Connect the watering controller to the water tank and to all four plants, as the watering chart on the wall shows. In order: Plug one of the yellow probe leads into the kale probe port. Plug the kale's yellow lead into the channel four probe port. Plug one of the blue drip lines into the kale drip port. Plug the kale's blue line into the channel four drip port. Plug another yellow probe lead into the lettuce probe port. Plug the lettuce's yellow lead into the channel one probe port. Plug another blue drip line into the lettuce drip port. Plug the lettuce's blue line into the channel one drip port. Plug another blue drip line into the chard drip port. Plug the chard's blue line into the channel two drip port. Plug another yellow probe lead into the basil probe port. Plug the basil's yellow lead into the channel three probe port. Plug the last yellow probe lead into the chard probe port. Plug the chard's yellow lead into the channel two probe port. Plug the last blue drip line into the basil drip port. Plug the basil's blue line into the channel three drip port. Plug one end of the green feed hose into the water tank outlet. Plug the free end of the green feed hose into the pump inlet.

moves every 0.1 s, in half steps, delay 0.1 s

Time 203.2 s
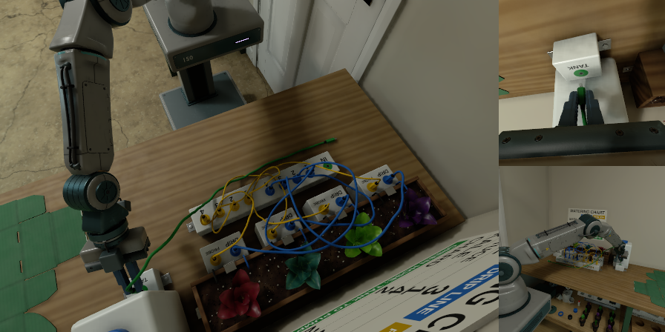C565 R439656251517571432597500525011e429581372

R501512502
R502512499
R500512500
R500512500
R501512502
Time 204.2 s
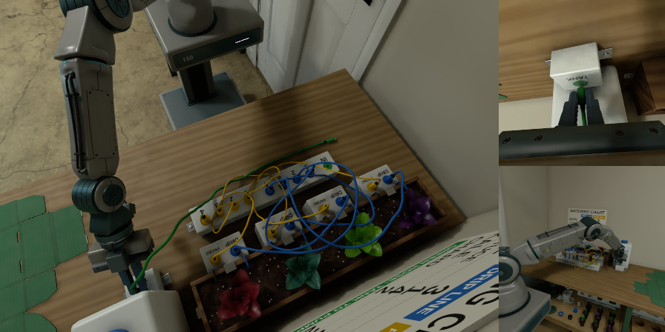C565 R440661251517570431597500525011e429584371

R499524503
R499528503
R501530502
R501534502
R501538502
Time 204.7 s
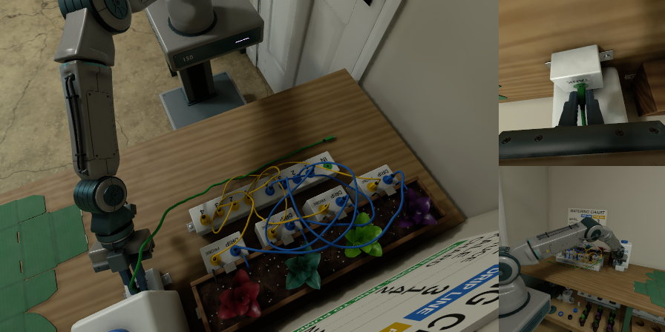C565 R440662251518569430597500525012e428585371

R502536504
R502540504
R499504498503500501500
R500504500504500500500
hold
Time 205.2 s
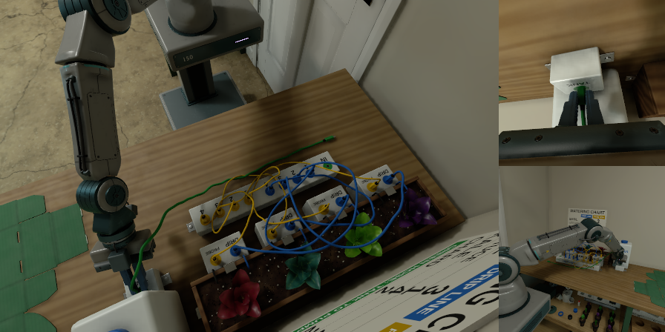C565 R440663251518569430597500525011e428585371

hold
hold
hold
R501504502503500501514
R500504504
R499504503503500501500
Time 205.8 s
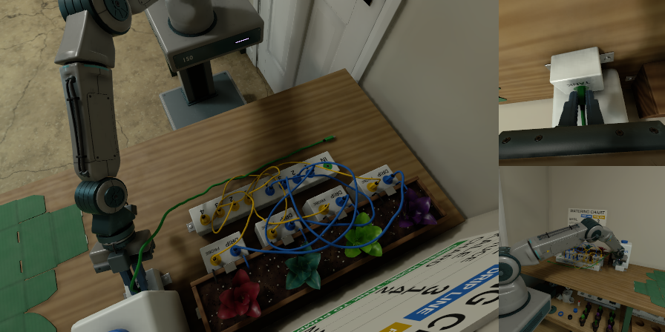C565 R440663251518570431597500525026e428585371

R498500501
R500496504502500499503
R497480520
R489452537500500500500
R486416547
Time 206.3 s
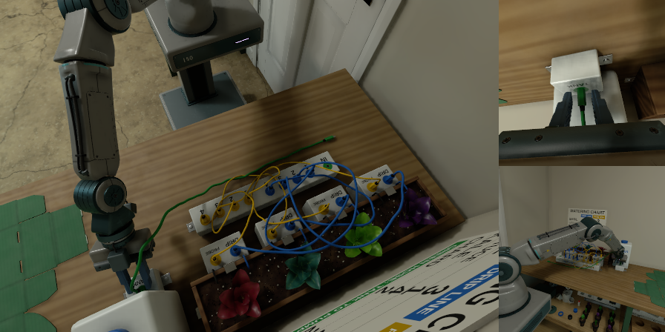C565 R439661254518571432597499525028e426579374

R487390549
R491374540505502497500
R495370530512508494500
R504368521521514489500
R519374524529520486500
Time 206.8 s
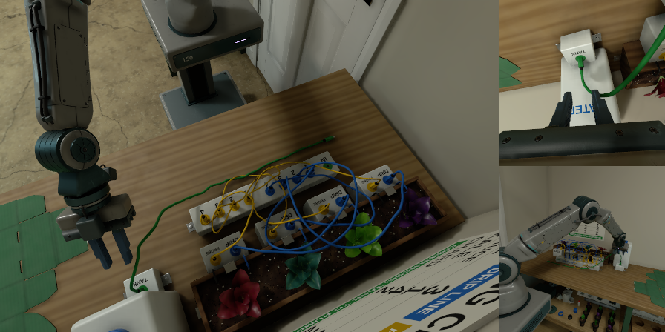C565 R436632264517574434598496521028e430558385

R546394542533522485500
R572424562535524485500
R593466576534524483500
R603502584536526482500
R609526586537526484500
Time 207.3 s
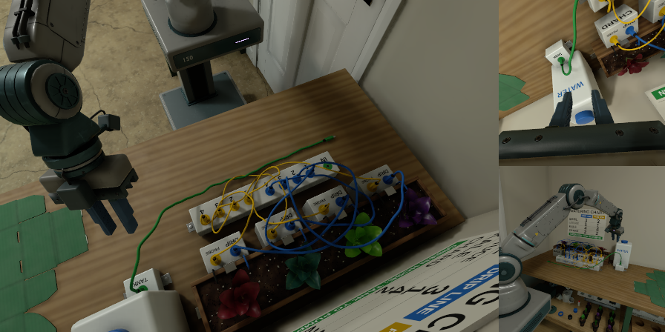C565 R452613278517587454598479497028e445547392

R611532585537524484500
R611536585536524482500
R609536586536526482500
R609536586536526482500
R609536586536524482500
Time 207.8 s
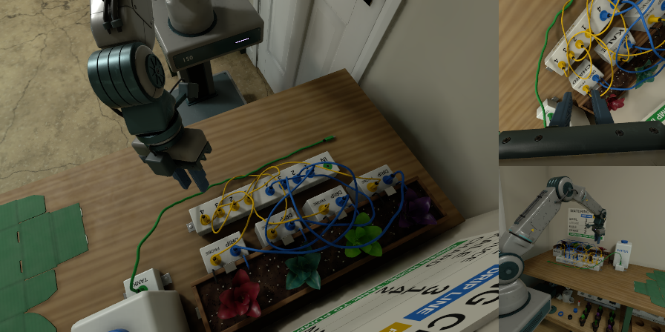C565 R480621300523595478590470467028e456542397

R608536584536524482500
R608536584536524482500
R608536584536524482500
R608536584536524482500
R609536586536526482500
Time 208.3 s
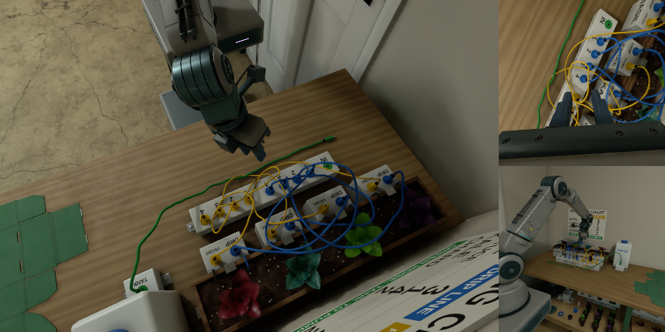C565 R508630322536593501574472439028e464542398

R608536584536526482500
R604542582536524482500
R602550578534524483500
R593568569534524483500
R583584561534524483500e512546453
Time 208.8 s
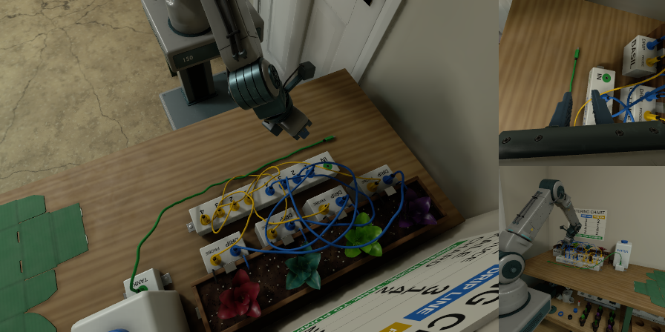C565 R535642342552583518554484418028e471546395

R562606543534524483500
R546610528530524485500
R528592515520516490500
R513562507
R503530501
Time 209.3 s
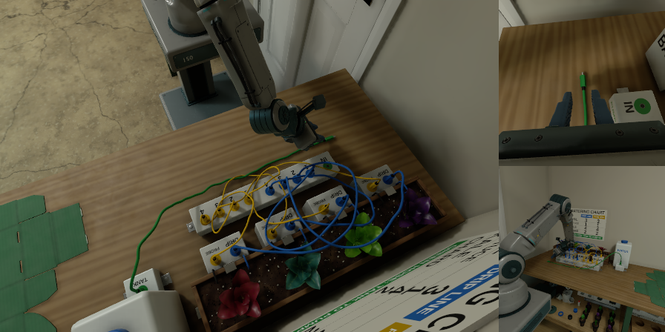C565 R548666351565571527538500407028e472561382

R500512500499500498500
hold
hold
R512502505500498500500
R524504508
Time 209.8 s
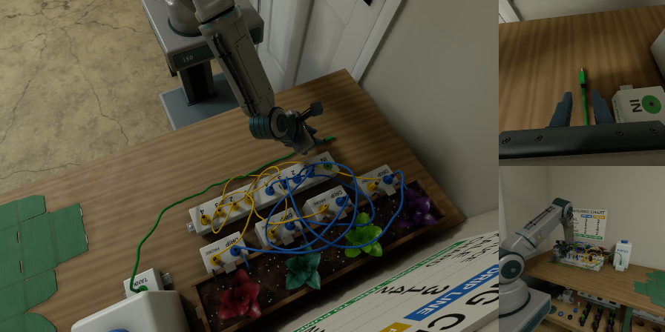C565 R549668351566571527538500407028e472563381

R536506513500498500500
R539508514500498500500
R539514514
R532522511500498500500
R519524506
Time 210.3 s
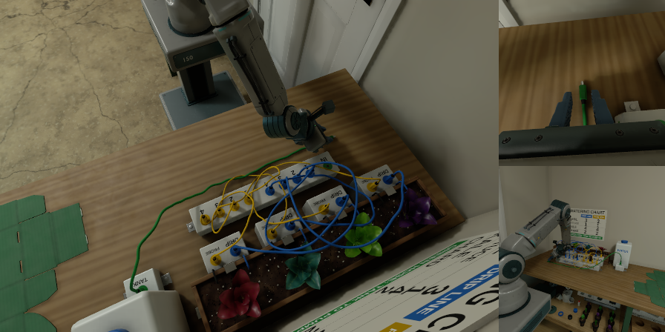C565 R558671354565571528540500408028e478566380

R508522503
R503516501
R500514500
hold
hold
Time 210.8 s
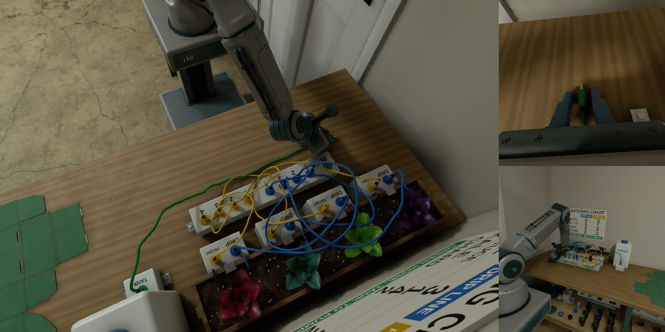C565 R560675355565570528540500408029e479569379

R499504498500500500472
hold
R501504497498500501500
hold
hold
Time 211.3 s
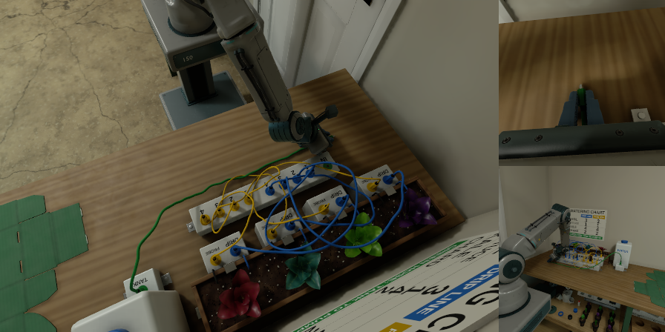C565 R560675355565570529541500409011e479569379

hold
R500484496
R499462494496498502500
R498440492485488505500
R496436493471478510500
R499436494463472512500
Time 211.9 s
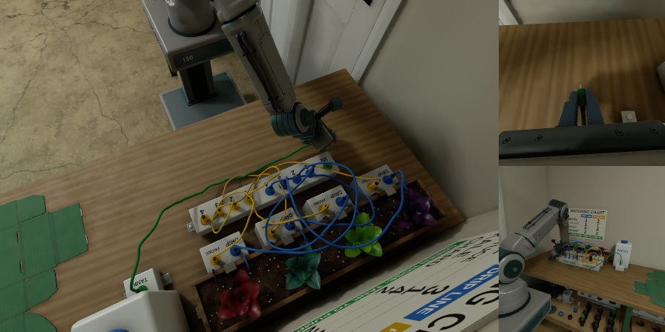C565 R559665353560575526547492412011e481561385

R497438495460468514500
R496440493460468514500
R498440492460468514500
R498442492460470514500
R497440490460470514500
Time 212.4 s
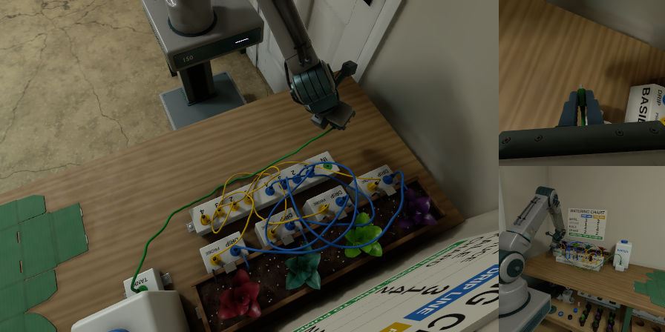C565 R558650352545589511571472436011e485548399

R497440490460468514500
R495442487460468514500
R496444484460470514500
R495444480460470514500
R493444477460470514500
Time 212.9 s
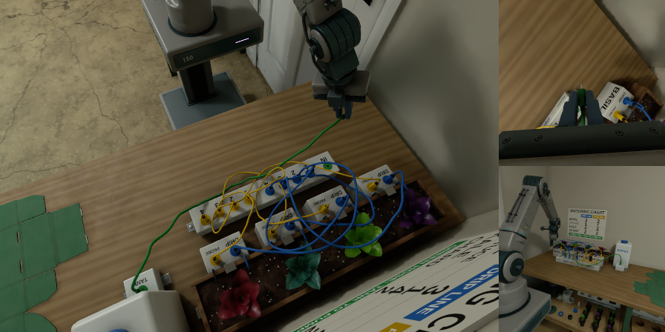C565 R557635348534593489589464470011e486539412

R493446472460468514500
R493448468460468514500
R493452463459470512500
R490456458459470512500
R488466454460470514500
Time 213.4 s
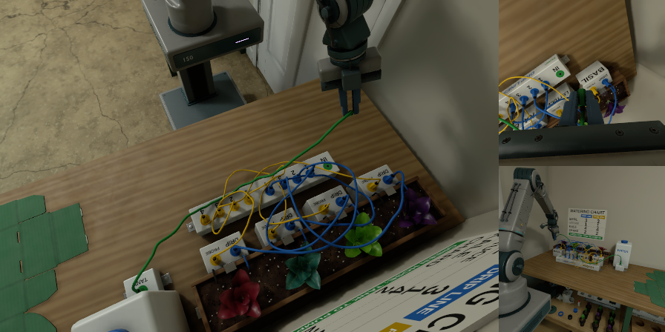C565 R555623339530589465595471508011e485535419

R488488450460470514500
R489512452460468514500
R492536462457468513500
R494554476459470512500
R499572489467476510500
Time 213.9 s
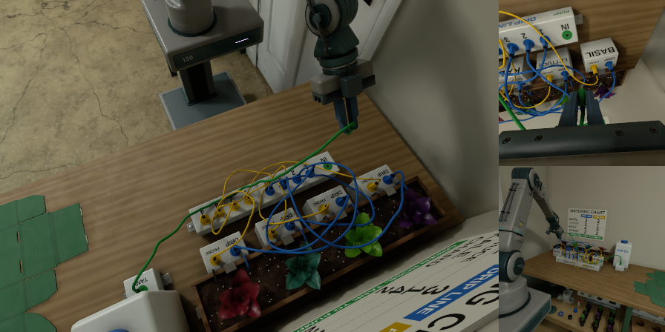C565 R553627329533576444591491542011e489536420

R499590494475482508500
R498608496487490505500
R500616500
R497596499
R498566501
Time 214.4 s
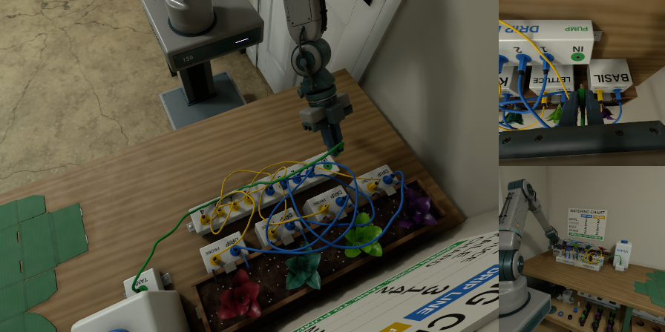C565 R553653328535571439587500550011e507548419

R498530501
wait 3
R500500500
hold
hold
R500502500
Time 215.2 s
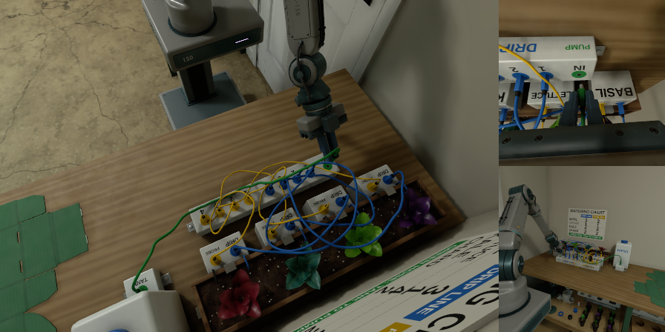C565 R552657328535571439587500549011e509550418

R500506500
R497510499
R497512499
R497512499
R499512498
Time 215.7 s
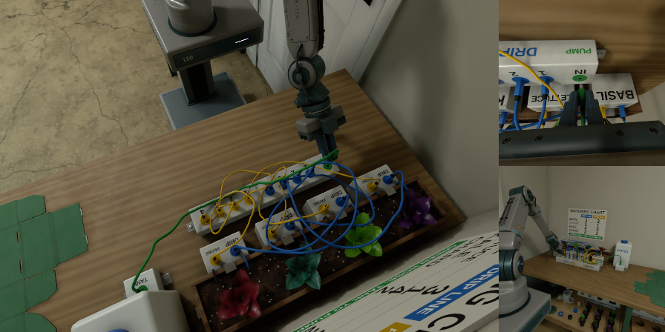C565 R552659328535571439587500549011e510552418

R499510498
R499510498
R500512500
R500512500
R501514502
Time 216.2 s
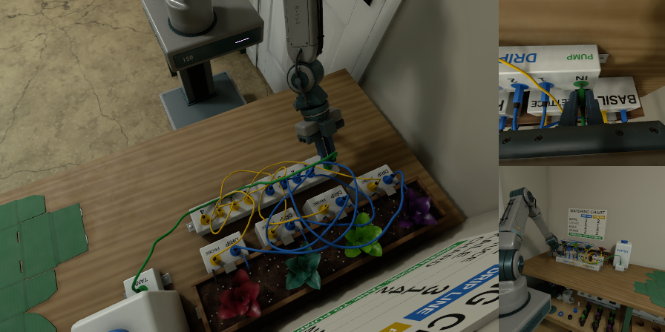C565 R552661328535571438587500549011e512553417

R501516502
R501520502
R501522502
R501526502
R501530502
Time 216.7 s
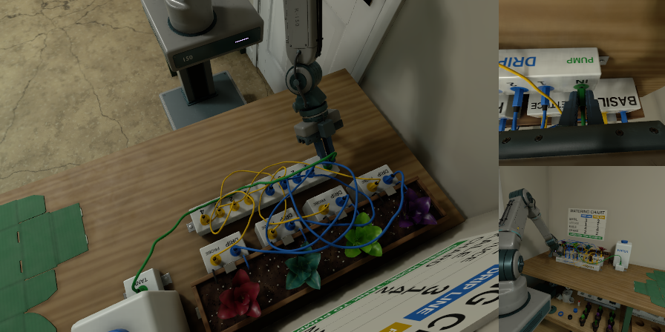C565 R552663328536569438587500549011e513555417

R501530502
R502502499501500502500
R500502500504500503500
hold
hold
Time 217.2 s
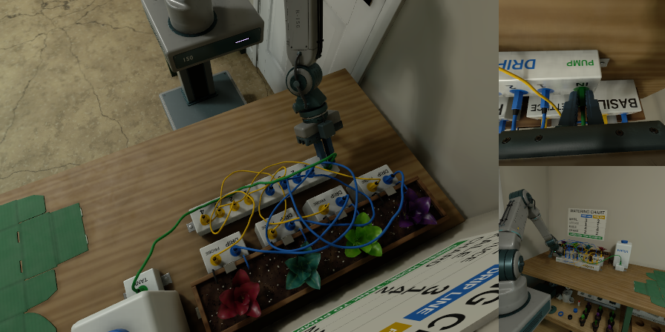C565 R552664328536570438587500549011e513555417

hold
hold
R501502502501500502514
hold
hold
hold
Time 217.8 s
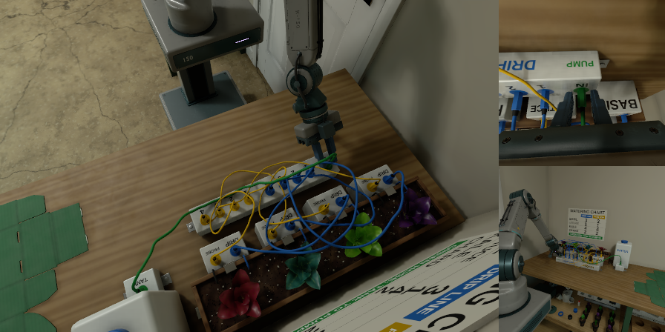C565 R552664328535570438587500549025e513555417

R497496504
R491478518
R481454532
R475418544
R473392543
